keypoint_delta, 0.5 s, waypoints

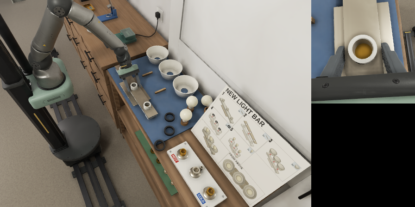R -118 914 843, 31 78 -55, -87 0 -49, 57. Base. Camera 953, 0 78 62, 100 -1 0

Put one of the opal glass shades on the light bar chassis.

R499487502513500508487500493
